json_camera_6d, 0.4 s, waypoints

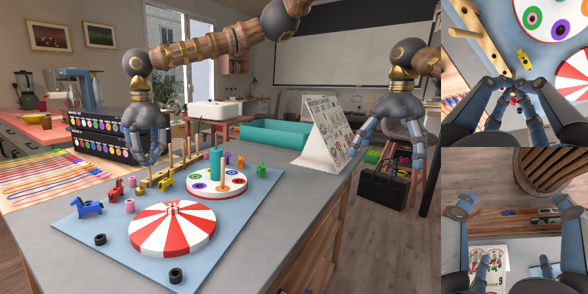R 518 14 715, 1 96 28, -100 2 -3, 195, tips 0 -110 179, 109 0 179, 0 109 179, -109 0 179. L -228 40 723, 1 96 28, 98 5 -20, 8, tips 0 13 179, 17 0 179, 0 -15 179, -11 0 180. Base. Camera 346, 0 -96 -28
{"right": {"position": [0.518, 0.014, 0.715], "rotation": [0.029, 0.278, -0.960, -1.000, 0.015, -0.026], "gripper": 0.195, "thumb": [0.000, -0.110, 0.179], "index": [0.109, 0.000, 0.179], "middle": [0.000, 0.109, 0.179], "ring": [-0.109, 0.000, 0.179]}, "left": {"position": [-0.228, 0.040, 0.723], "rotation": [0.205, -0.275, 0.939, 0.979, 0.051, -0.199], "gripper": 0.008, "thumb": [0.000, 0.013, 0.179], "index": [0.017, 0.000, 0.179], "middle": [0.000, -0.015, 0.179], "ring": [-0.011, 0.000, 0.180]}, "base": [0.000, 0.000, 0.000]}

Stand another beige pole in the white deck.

{"right": {"position": [0.518, 0.013, 0.715], "rotation": [0.029, 0.279, -0.960, -1.000, 0.015, -0.026], "gripper": 0.195, "thumb": [0.000, -0.110, 0.179], "index": [0.109, 0.000, 0.179], "middle": [0.000, 0.109, 0.179], "ring": [-0.109, 0.000, 0.179]}, "left": {"position": [-0.228, 0.028, 0.719], "rotation": [0.205, -0.275, 0.939, 0.979, 0.051, -0.199], "gripper": 0.000, "thumb": [0.000, -0.013, 0.163], "index": [-0.019, 0.000, 0.154], "middle": [0.000, 0.021, 0.154], "ring": [0.022, 0.000, 0.154]}, "base": [0.000, 0.000, 0.000]}
